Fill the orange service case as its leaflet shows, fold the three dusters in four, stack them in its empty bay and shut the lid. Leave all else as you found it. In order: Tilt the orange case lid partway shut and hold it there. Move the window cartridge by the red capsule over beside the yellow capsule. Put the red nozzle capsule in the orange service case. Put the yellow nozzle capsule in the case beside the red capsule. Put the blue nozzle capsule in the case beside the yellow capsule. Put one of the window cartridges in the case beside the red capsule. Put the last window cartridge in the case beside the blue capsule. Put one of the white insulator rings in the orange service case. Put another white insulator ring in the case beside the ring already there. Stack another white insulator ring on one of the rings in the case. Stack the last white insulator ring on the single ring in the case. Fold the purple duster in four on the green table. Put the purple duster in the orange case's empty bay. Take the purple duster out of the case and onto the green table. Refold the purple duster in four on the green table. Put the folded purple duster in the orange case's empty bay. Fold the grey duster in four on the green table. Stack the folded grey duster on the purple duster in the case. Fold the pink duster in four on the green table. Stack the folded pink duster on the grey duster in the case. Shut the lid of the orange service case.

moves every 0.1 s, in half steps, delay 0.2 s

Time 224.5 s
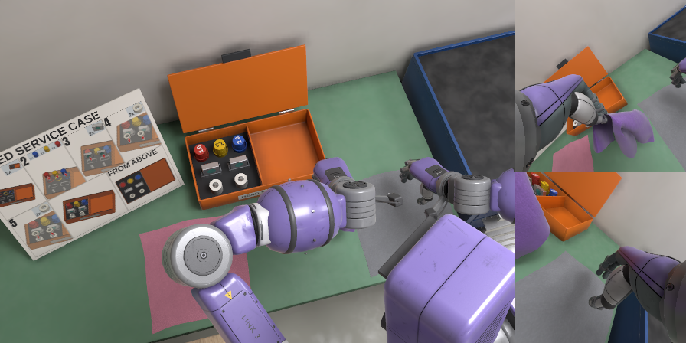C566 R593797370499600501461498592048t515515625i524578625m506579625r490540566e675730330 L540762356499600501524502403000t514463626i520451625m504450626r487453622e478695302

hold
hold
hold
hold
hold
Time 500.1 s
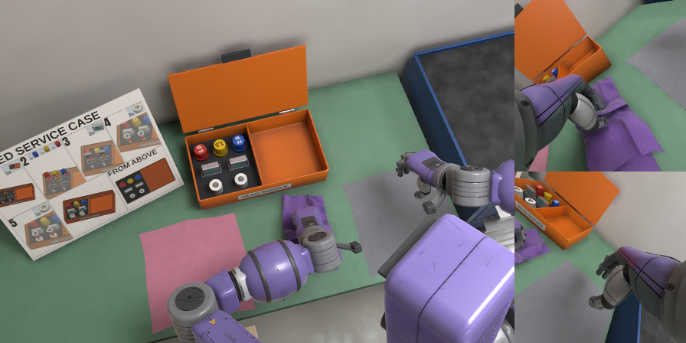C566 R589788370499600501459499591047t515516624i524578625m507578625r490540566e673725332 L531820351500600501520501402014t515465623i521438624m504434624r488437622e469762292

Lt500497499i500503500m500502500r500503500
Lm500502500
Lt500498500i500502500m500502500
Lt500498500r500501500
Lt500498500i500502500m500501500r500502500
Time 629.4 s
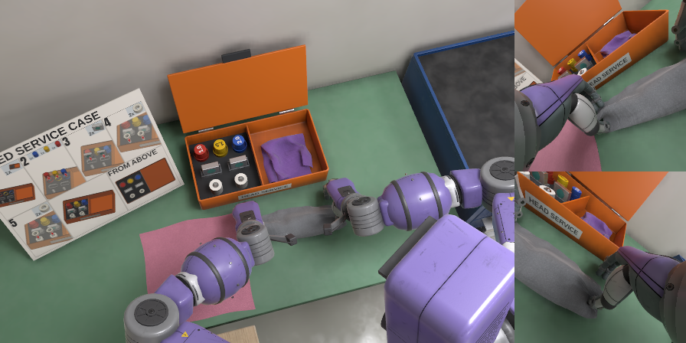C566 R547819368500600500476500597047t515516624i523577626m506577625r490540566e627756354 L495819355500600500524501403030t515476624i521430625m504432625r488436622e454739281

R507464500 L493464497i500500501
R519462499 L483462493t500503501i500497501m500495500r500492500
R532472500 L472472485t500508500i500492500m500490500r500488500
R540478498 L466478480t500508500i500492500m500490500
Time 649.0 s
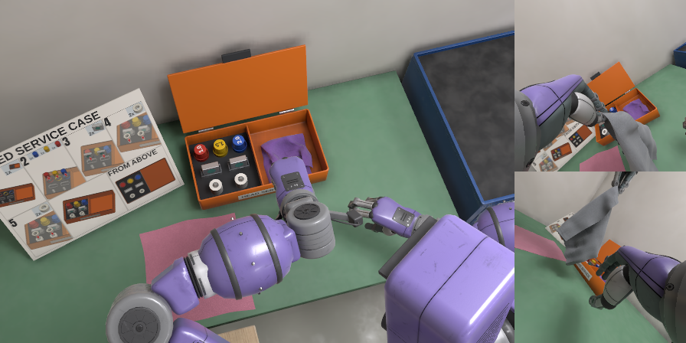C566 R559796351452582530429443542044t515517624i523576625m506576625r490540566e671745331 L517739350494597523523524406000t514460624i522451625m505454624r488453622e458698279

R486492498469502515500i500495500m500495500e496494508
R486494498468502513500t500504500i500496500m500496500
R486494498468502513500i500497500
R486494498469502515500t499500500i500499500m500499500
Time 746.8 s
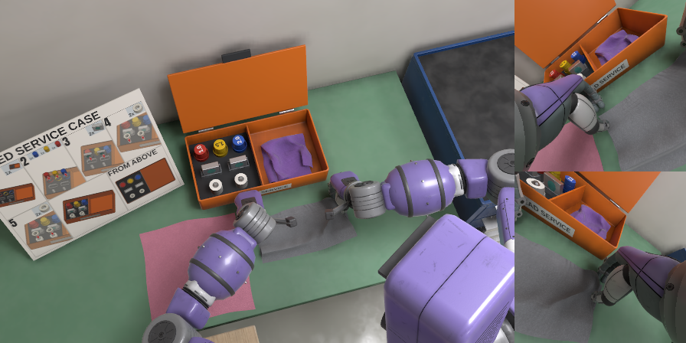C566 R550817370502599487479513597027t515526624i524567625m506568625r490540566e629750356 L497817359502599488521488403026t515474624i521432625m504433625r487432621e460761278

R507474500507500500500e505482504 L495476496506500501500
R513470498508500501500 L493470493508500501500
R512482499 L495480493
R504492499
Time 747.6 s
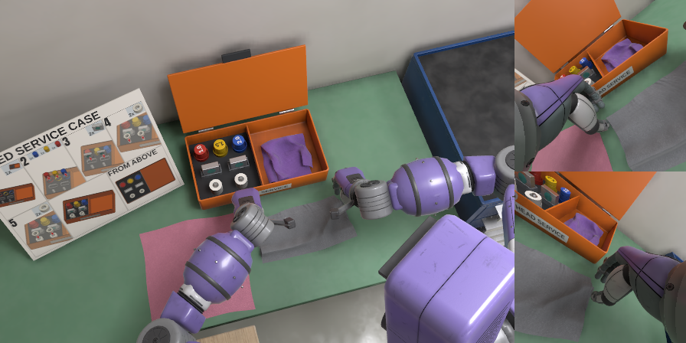C566 R552810370502600493479507597026t515526624i524567625m506567625r490540566e631747356 L496811359502600493521493402026t515474624i521432625m504433625r487432621e457759275

R518492495507492503500 L517498496503528500500t500513500i500487500m500486500r500487500
R521490495508490504500 L519498496502534499500t500517500i500484500m500484500r501486501
R521490495507490503500 L521498495502534499500i500488500m500488500r500488500
R523492494508490501500 L519498496503534498500
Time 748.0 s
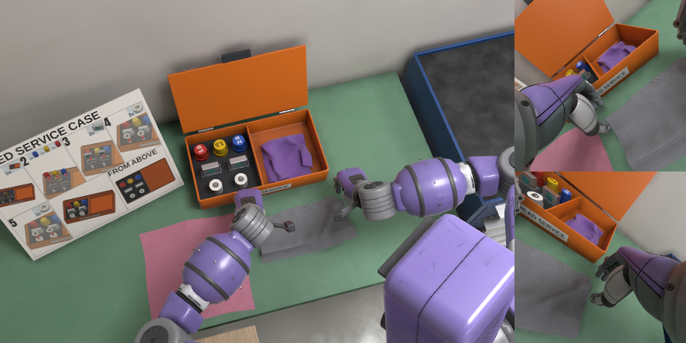C566 R555809369500600497474503597039t515520624i524574625m506574626r490540566e636746355 L499810358500600494504494400052t515486624i521420626m504419625r487420622e456758274

R523490494508490501500 L519498496504534499500
R523490494507492503500 L521498495504534499500
R523490494507490503500 L521498495502536499500
R523492494507490503500 L519498496502534499500
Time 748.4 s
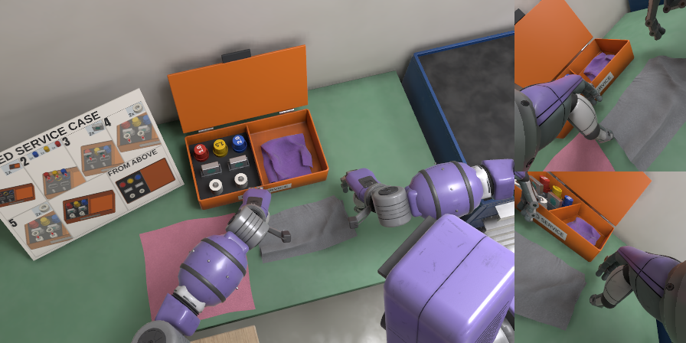C566 R559807369499600502468498595040t515519624i524574625m506574626r490540566e642745353 L502810358500600497482497402065t515493624i521413625m504413625r487413621e455756273

R521492492507490503500 L519498496503534498500
R523492491507490503500 L521500495503534498500
R524492493507490503500 L521500495502534499500
R523494491507490503500 L524502495502534499500
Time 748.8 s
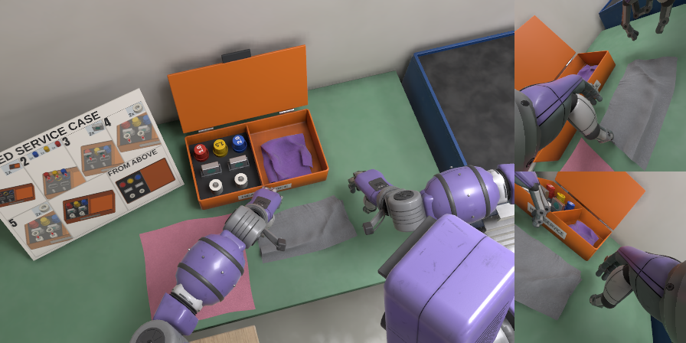C566 R563805367497600507461492592040t515519624i524574625m506574626r490540566e650744349 L507810357500600499457499410065t515494624i521413625m504413625r487412621e455755274

R523496491506490505500 L522504497502534499500
R523496491506488505500 L525506497502536499500
R523494491507488503500 L525504497500536500500e507496520
R522496489507488503500 L527506496500534500500e508496521
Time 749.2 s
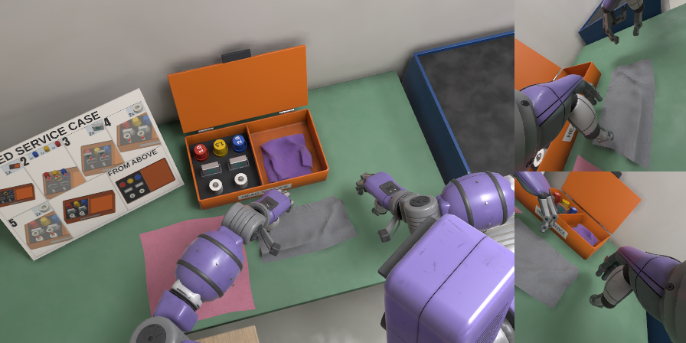C566 R568804366493599512455487588040t515519624i524574625m506574626r490540566e658742345 L511810356500600500436500423065t515494624i521413625m504413625r487412621e456755276

R522496489505490504500 L525508497500534500500
R524498488505490504500 L528510498500534500500
R524498488505488504500 L528510498500534500500
R522496489505488504500 L527510496500534500500
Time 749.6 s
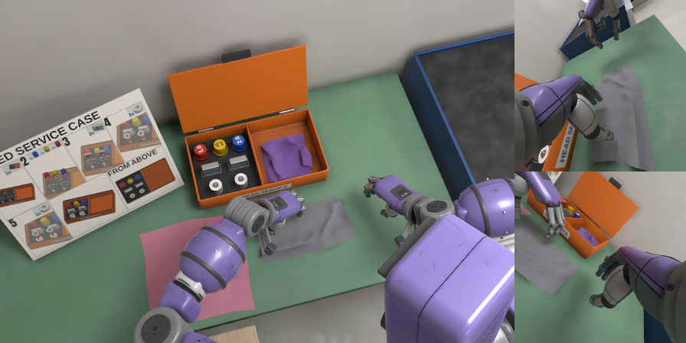C566 R573803363490598516448482584040t515519624i524574625m506574626r490540566e665741339 L517812355500600500419500442065t515494624i521413625m504413625r487412621e458755281

R523496491505488504500 L527508496500534500500
R523496491505488504500 L528508498500536500500
R522498489505490504500 L525510497500532500500
R513498494504494502500 L516518498500520500500
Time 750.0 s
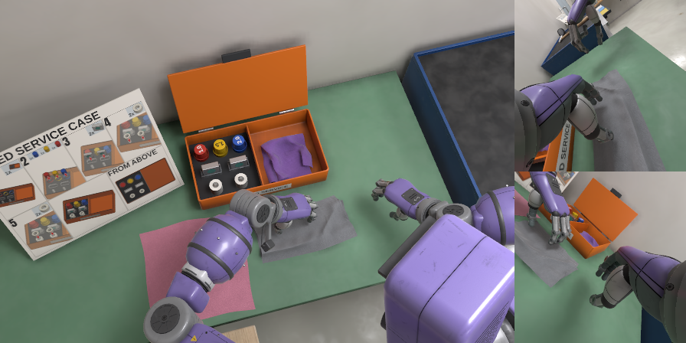C566 R578802361486597519441477578040t515519624i524574625m506574626r490540566e672738332 L523814354500600500407500464065t515494624i521413625m504413625r487412621e462757286

R505500497 L506524498
L500524500
L498518501
L500514500
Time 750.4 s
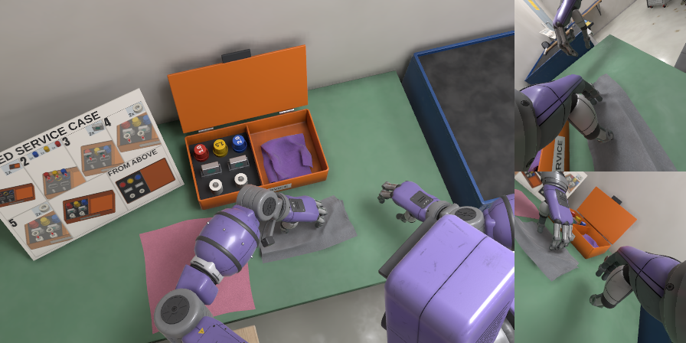C566 R580802360484597520439475575040t515519624i524574625m506574626r490540566e675737329 L526818354500600500403500476065t515494624i521413625m504413625r487412621e465760288

L500508500
L500504500
hold
hold
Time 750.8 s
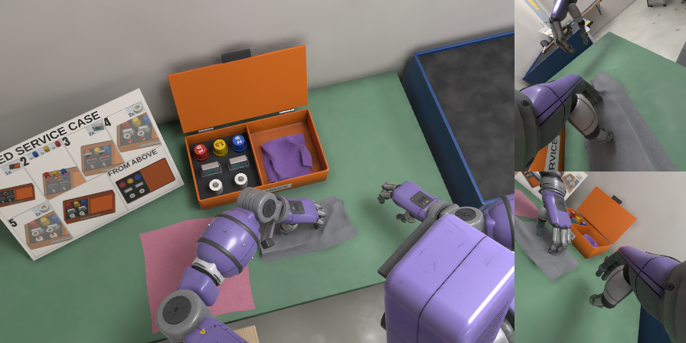C566 R580802360484597520439475575040t515519624i524574625m506574626r490540566e675737329 L525820354501600500403501476065t515494624i521413625m504413625r487412621e465761288

L500504500
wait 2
Lt500493500i500505500m500505500r500506500
Lt500488500i500511500m500511500r500512500
Lt500496500i500501500m500501500r500505500
Lt501492500i500503500m500501500r500504500
Lt501489499i500505500m500502500r500503500
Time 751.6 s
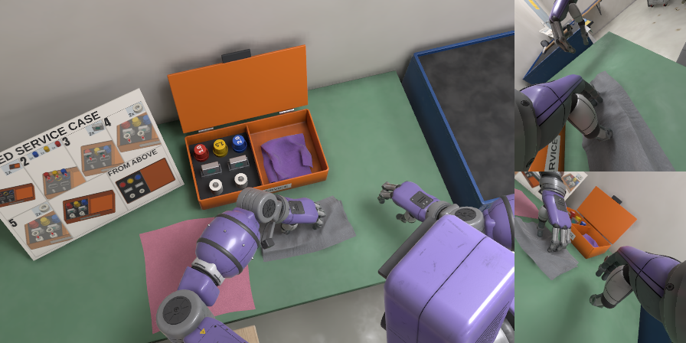C566 R580802360484597520439475575040t515519624i524574625m506574626r490540566e675737329 L526820354500600500403501476053t514487624i521419626m504418625r487421621e465761288

hold
Lt501491499i500506499m500504500r500503500
Lt500493499i500506499m500505500r500504500
Lt500494499i500506499r500505500
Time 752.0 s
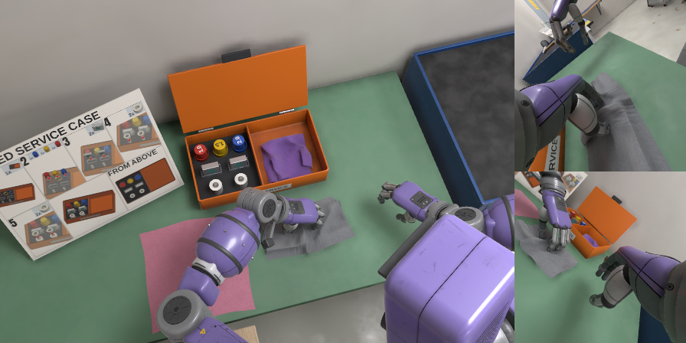C566 R580802360484597520439475575040t515519624i524574625m506574626r490540566e675738329 L526820354501600500403501476038t516476623i521424625m504422625r487424622e465761288

Lt500497500m500504500
Lm500503500r500504500
Lt500502500r500503500
Lt500502501i500500501r500503500
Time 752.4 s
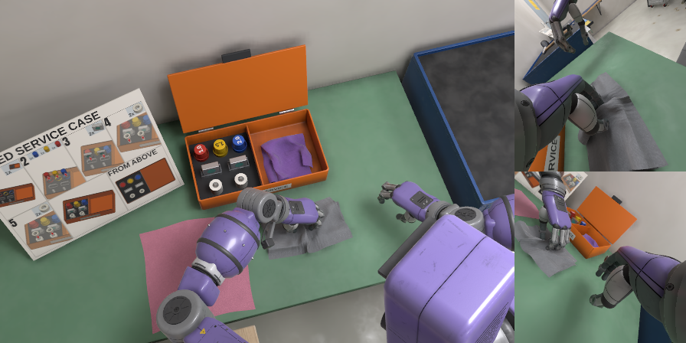C566 R580802360484597520439475575040t515519624i524574625m506574626r490540566e675737329 L526820354501600500403501476030t515472623i521429624m504426625r487429621e465761288

Lt500503501
hold
Lm500501500r500501500
Lr500501500
hold
Lr500501500
Lt500497500i500502500m500502500
L499506498t500493499i500505499m500503500
Lt501492498m500503500
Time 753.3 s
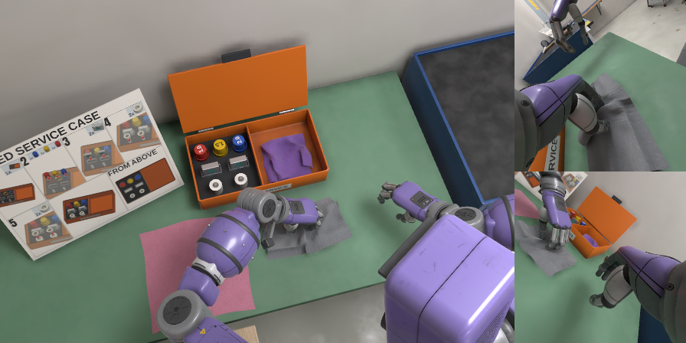C566 R580802360484597520439475575040t515519624i524574625m506574626r490540566e675737329 L526820354501600500403501476029t515474624i521429625m504429625r487433621e465761288

Lt501493498i500505499m500503500r500502500
Lt500495499i500504500m500503500
hold
Lt500498500i500503500r500502500
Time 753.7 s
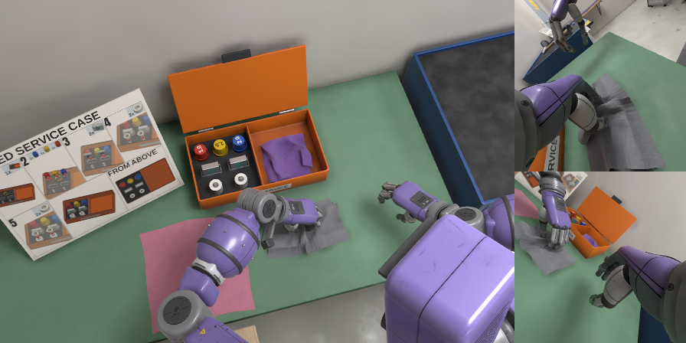C566 R580802360484597520439475575040t515519624i524574625m506574626r490540566e675737329 L526820354501600500403501476018t516466622i521434624m504433624r487435621e465761288

Lt500497500i500503500m500502500r500502500
Lm500502500r500502500
Lt500497500i500503500m500502500r500502500
Lm500502500r500502500
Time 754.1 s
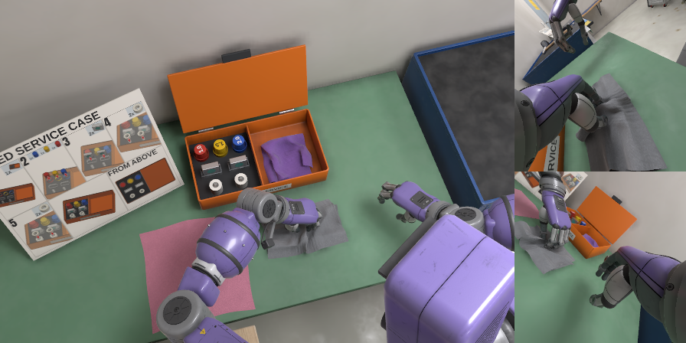C566 R580802360484597520439475575040t515519624i524574625m506574626r490540566e675737329 L526820354501600500403501476013t516464622i521437625m504435624r487437621e465761288

Lt500497500i500503500m500503500r500502500
Lt500497499i500503499r500502500
Lt500497499i500503499m500503500r500503500
Lt500497499i500503499
hold
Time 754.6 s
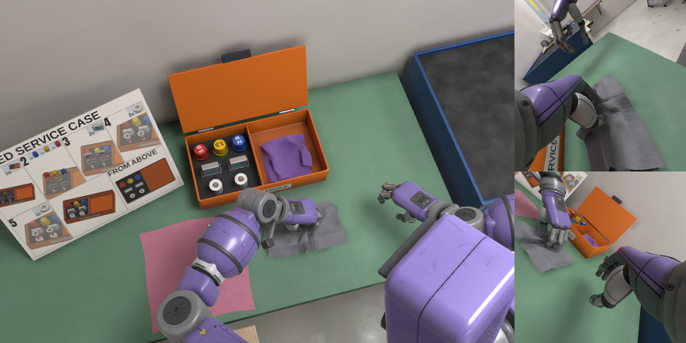C566 R580802360484597520439475575040t515519624i524574625m506574626r490540566e675737329 L526820354501600500403501476008t515461622i521439624m504437624r487440621e465761288

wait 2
Li500501500r500501500
Lm500502500
hold
Lt500497500
Li500501500
Li500502500r500501500
Lt501497499m500502500
Lt501497499i500503500r500502500
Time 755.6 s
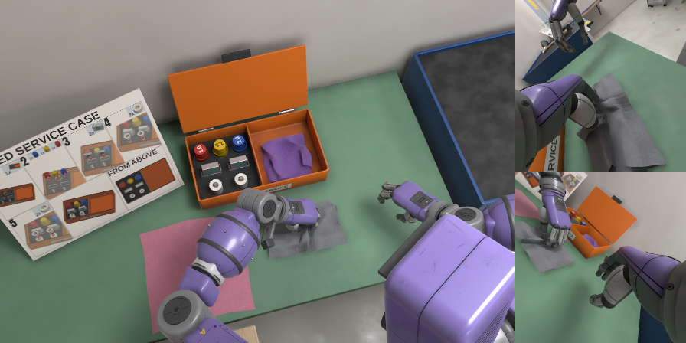C566 R580802360484597520439475575040t515519624i524574625m506574626r490540566e675737329 L526820354500600500403501476004t515460623i521442624m504439625r487442622e465761288

Lt501496499m500502500
hold
Li499503499m500502499r500501500
Lt500497499m500503499r500501500
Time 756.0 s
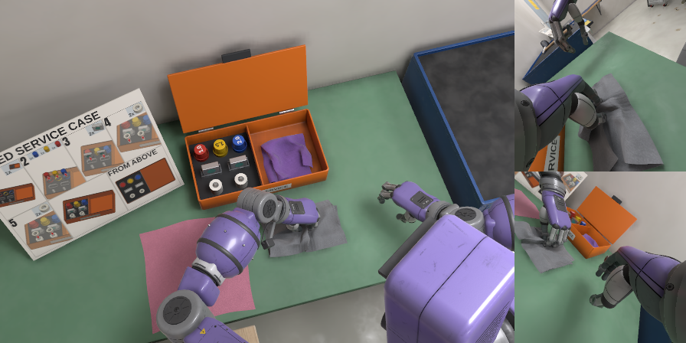C566 R580802360484597520439475575040t515519624i524574625m506574626r490540566e675737329 L526820354501600500403501476001t516458622i521443625m504441625r487444622e465761288

hold
Lm500502500r500501500
L498504501
hold
Lt501495498i500504499
Lt501492497i500506498m500503499
Lt501491497
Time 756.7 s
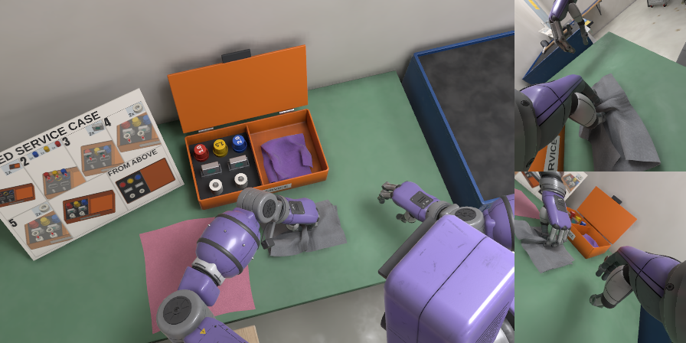C566 R580802360484597520439475575040t515519624i524574625m506574626r490540566e675737329 L526820354501600500403501476000t515457622i521444624m504443624r487446622e465761288

L497502500
L497500500
Lr500501500
L500500500i500507498
L500498500m500503499
Lt501491497
hold
Lm500503499r500501500
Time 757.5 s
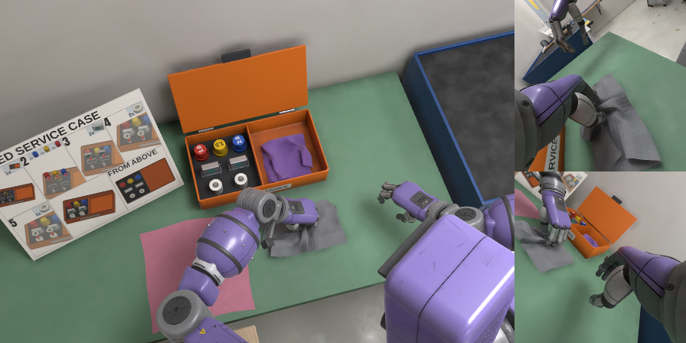C566 R580802360484597520439475575040t515519624i524574625m506574626r490540566e675737329 L525820354500600500403500476000t516457622i521444625m504443624r487447622e465761288

Lt501490496
Lm500504499
Li499508497
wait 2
L500494500
